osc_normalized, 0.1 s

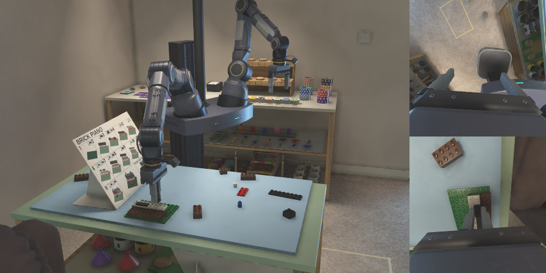R 467 -628 89, 1 0 -100, 49 -87 0, 15. L 272 263 317, 0 0 -100, 0 -100 0, 110. Base. Camera 1549 -1301 719, -73 61 -31, 65 76 -3

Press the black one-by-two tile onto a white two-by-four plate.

[-0.002, -0.004, -0.025, 0.000, 0.000, 0.000, 0.87, 0.000, 0.000, 0.000, 0.000, 0.000, 0.000, -1.00, 0.000, 0.000, 0.000]
